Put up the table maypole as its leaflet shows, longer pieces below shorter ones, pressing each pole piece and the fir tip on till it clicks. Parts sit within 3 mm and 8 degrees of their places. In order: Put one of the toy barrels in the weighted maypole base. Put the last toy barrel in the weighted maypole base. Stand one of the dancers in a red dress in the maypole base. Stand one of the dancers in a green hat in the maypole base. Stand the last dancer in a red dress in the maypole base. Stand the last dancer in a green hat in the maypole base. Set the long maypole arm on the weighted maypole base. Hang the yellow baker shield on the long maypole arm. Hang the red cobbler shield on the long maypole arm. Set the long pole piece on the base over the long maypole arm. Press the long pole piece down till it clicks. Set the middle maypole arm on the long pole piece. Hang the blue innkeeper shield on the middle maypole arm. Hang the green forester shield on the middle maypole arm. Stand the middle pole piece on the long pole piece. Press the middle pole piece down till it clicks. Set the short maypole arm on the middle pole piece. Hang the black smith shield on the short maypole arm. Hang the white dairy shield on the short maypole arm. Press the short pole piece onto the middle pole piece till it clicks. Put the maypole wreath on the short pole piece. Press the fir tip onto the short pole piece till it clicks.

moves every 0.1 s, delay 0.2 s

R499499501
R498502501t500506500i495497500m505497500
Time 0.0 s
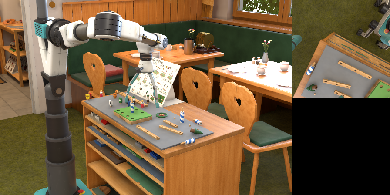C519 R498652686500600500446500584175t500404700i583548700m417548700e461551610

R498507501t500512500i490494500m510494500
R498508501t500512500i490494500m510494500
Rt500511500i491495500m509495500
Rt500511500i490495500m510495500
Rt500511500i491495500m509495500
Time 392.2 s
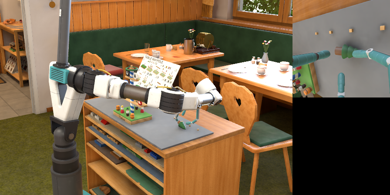C519 R549700744465575555497558419053t500467700i528517700m471517700e523634632

R501504499525477486500
R500504499518484489500
R499503500511490493500
hold
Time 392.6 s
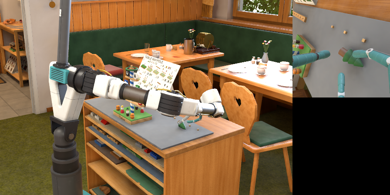C519 R550701745458563565528577443053t500467700i528517700m471517700e522636630

hold
hold
hold
hold
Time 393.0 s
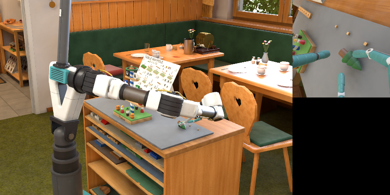C519 R550701745457562566533579448053t500467700i528517700m471517700e522637631

R498500502500505500500
R497503503500508500500
R496510504500508500500
R495517505
R496521507
R496520506
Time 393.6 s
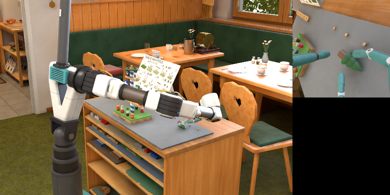C519 R550703746462562569530579446053t500467700i528517700m471517700e521637628

R497513504
hold
hold
hold
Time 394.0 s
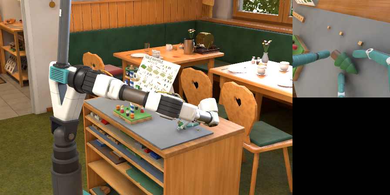C519 R549710748462561569529579446053t500467700i528517700m471517700e521639630

R498499500
hold
Rt500505500i496497500m505497500
hold
R499499500t500505500i496497500
R499499500t500505500i496498500m505497500
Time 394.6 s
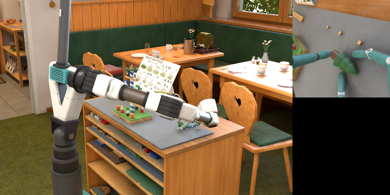C519 R549710748463562569529579446045t500471700i526515700m475515700e521639630

Rt500505500i496498500
Rt500505500i496498500m504497500
Rt500505500i496498500m504497500
Rt500505500i496498500m505498500
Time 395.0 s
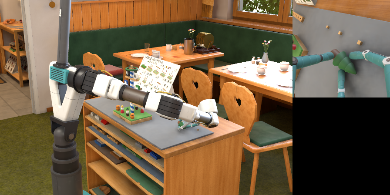C519 R549710748463562569529579446034t500477700i521512699m480512700e521639630

Rt500505500i496497500m505498500
Rt500503499i496498499m504498499
Rt500507497i491495496m509494496
Rt500508497i488494496m511493496
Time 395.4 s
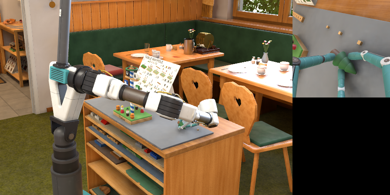C519 R549710748463561569529579446029t500480700i519511700m482511700e521639630

Ri489494496
R498499500
R498500500
hold
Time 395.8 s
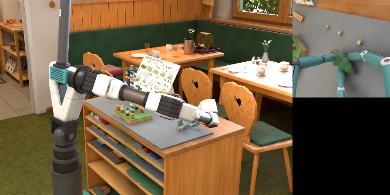C519 R549710748463562569529579446027t500481699i518511699m482510699e521639630

R499501500
hold
R499501500
R498502500
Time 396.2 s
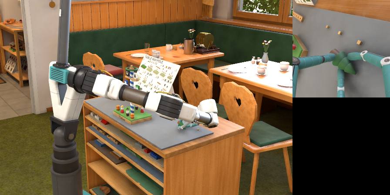C519 R549710748463561569529579446027t500480699i518510699m482509699e521639630

Ri490496498m511496497
hold
hold
R499500500
hold
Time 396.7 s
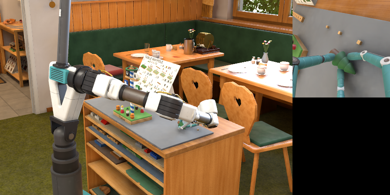C519 R549711748463561570529579446027t500480699i518510699m482509699e521639630

hold
R498493501499500501500
R498486501497502503500
R499484501492507512500
R499485501485514521500i489494496m511494496
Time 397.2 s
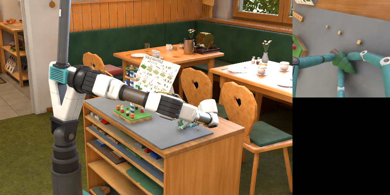C519 R549709748462562569528579445027t500481699i518511700m483510700e521639630

R500488502479519530500
R499489503475523534500
R499489504472525536500e512498525
R498489505470526536500e512496526
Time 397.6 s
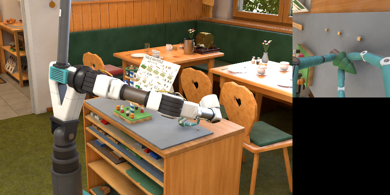C519 R549706748456563564495569428027t500481699i518511699m483510700e523638634

R498490505468526535500e512496528
R498491506467526534500e511497529
R498492507466526532500e511497531
R498492508465527531500e510497531
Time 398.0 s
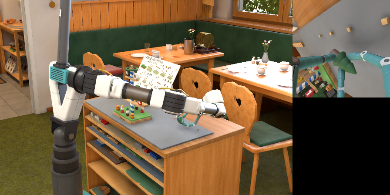C519 R548703749448565556451530418027t500481699i518511699m483510700e527637642

R497493508464527530500e510497533
R497494509464527529500e509497533
R496495509463527528500e509497535
R496496510462527526500e508497536
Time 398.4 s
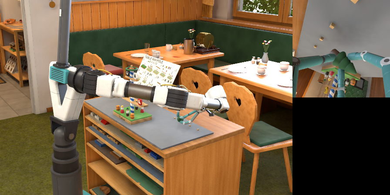C519 R547701751441566546426479436027t500481699i518511699m483510700e530635652

R496497509460527525500e507498538
R496498509460526524500e505499539
R496500508461525521500e504500538
R497502508464523518500e503502536
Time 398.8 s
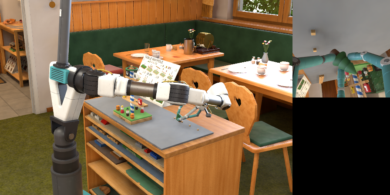C519 R546701753434565537426437478027t500481699i518511699m483510700e532634662

R497505505472518514500e502504530
R498506503480512509500
R498505501489507505500
R498502500
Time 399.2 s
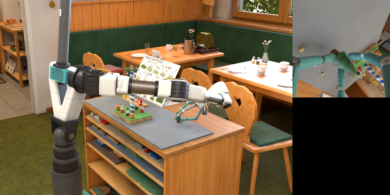C519 R545702755429564529438424518027t500481699i518511699m483510700e533634672

hold
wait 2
R498500500500500501500
R499502500500500502500
R500505499501500503500
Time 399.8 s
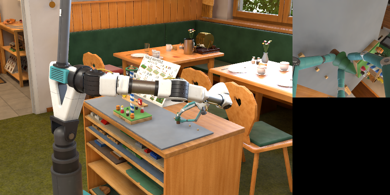C519 R545703755429564528440423523027t500481699i518511699m483510700e533634673

R500506499502500503500
R500507498502500503500
R499505499
R499505500
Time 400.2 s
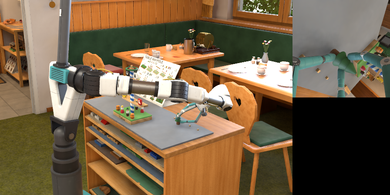C519 R545705755427562529443421522027t500481699i518511699m483510700e533637675

hold
R498502500
hold
R498501500t500506499i488495496
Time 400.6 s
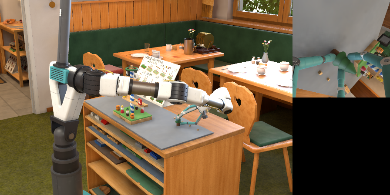C519 R546707755426560530444420522027t500481699i518511699m483510700e533638676

hold
R498500500
hold
hold
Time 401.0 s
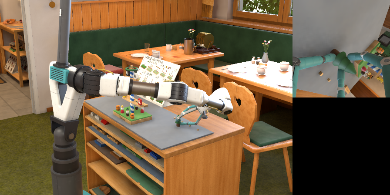C519 R546707755426560529444420522027t500481699i518511699m482510700e533639676

Rt500503499i494497498m506497498
Rt500501500i499500500m501500500
Rt500499500i501500500m499500500
Rt500498500i501500500m499500500
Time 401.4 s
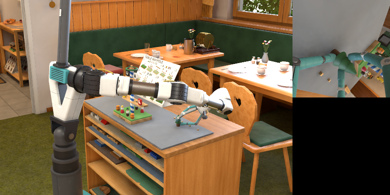C519 R546707755426560529444420522028t500482699i519512699m482511700e533639676

Rt500497500i501500500m498500500
Rt500497500i502501500m498501500
Rt500492500i506503500m494503500
Rm495503500
Ri503501500
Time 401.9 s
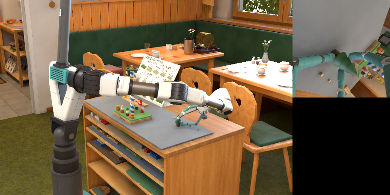C519 R546708755426560529444420522035t500478699i521513700m479512700e533639676

hold
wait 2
R506494496t500499501
R512488494499500499500
R512483494496501493500t500499500
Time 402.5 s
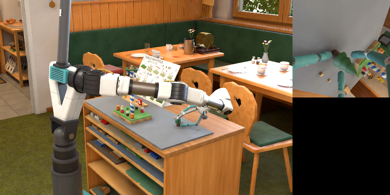C519 R546707755426560529444420522045t500471699i525515700m474514700e533639676

R505480497492502486500
R497476500488503478500
R490475502486503473500
R487475504485504471500
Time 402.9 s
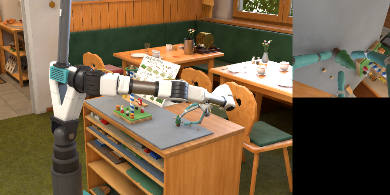C519 R550703753432568527437427527046t500470700i525515700m474514700e533631672

R485476505486504470500
R484477506486505470500
R482478507487505470500e495460497
R482481507487505471500e495462506
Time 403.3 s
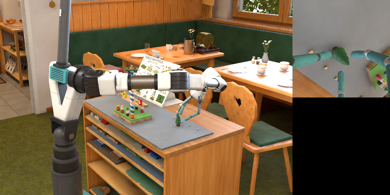C519 R548697754459590516419456540046t500470700i525515700m474514700e532617665

R483484507489504473500e496466511
R487491505491503479500e496476513
R491498503494502485500e498486510
R495502501e499493506
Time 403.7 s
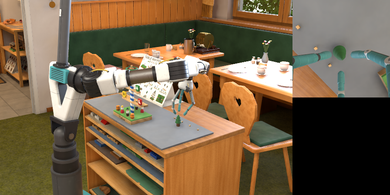C519 R545693755490599504413489548046t500470700i525515700m474514700e530605667

R497501501
hold
hold
hold
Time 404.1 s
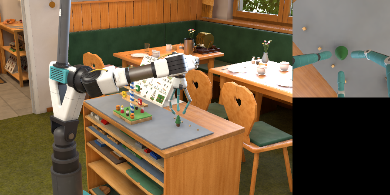C519 R544693755500600500413500549046t500470700i525515700m474514700e530602669

hold
hold
hold
R498500499
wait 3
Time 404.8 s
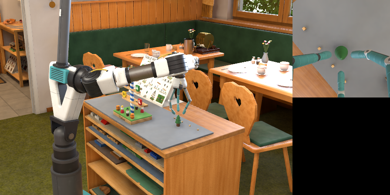C519 R544693755500600500413500549046t500470700i525515700m474514700e530603669

hold
R498507501
R498517501
R498526501
R499530500
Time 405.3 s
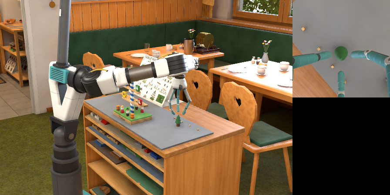C519 R544696755500600500413500549046t500470700i525515700m474514700e530603669

R499528500e504518503
R499523500e504520501
R499515500e503516500
R499507500500501499500e502511500
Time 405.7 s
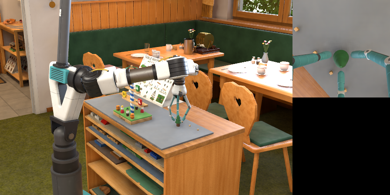C519 R544705755500600500413500549046t500470700i525515700m474514700e531608670

Re501506500
hold
R498498500500500500500
hold
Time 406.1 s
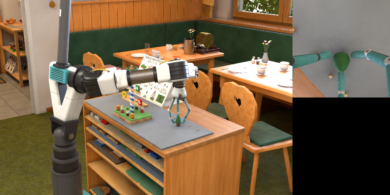C519 R544707756500600500413500550046t500470700i525515700m474514700e532611670

Rt500505500i495497500m505497500
hold
R499499500t500505500i495497500m505497500
Rt500505500i495497500m505497500
Rt500505500i495497500m505497500
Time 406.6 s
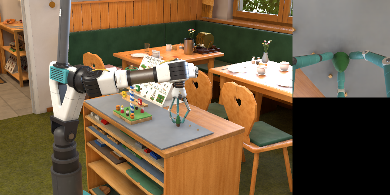C519 R544707756500600500413500550035t500475699i521512700m479511700e532611670

Rt500505500i495497500m505497500
Rt500501500i498499499m502499499
Rt500505498i493496497m507496497
Rt500507497i490494496m510495496
Ri491495497
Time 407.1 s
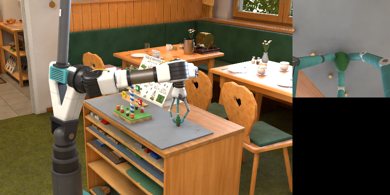C519 R544707756500600500413500550028t500479700i517510700m483510700e532611670

hold
Rt500506499i490494497m509495497
Rt500507498i489493496m511494496
Rt500508498i487492496m512494496
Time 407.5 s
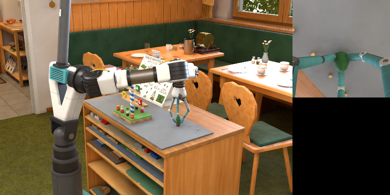C519 R544707756500600500413500550024t500481698i516509699m485508699e532611670

hold
hold
R499489499500499500500
R498477500500498500500
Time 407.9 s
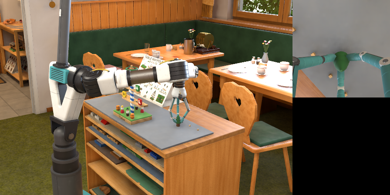C519 R544707756500600500413500550023t500481698i516509699m485508698e532611670

R496458501500493500500
R492443503500487500500
R486432507500482500500e494475499
R479427510500480500500
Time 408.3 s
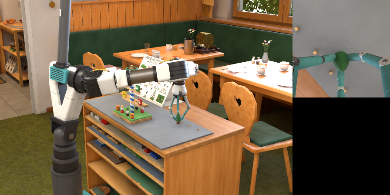C519 R543699756500600500411500546023t500481698i516509699m485508698e531607669

R471425514500479500500
R465427517500478500500
R460430520499478500500
R457433522499478500500e490470522
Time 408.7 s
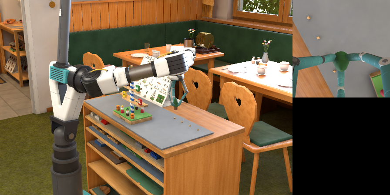C519 R537676759500600500403500525023t500481698i516509699m485508698e529598671

R453436524500478500500t500509498i487492495m513495497
R450439525500478500500
R447442526500478500500
R445444528500478500500
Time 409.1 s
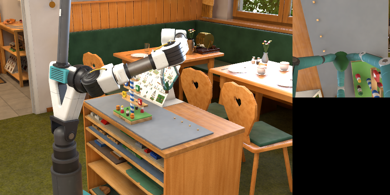C519 R523654766500600500400500500023t500482699i516509699m485508699e525588679

R443447529500478500500
R441450530500478500500e478472537
R439453531500478500500e476474540
R437457532500478500500e474477542
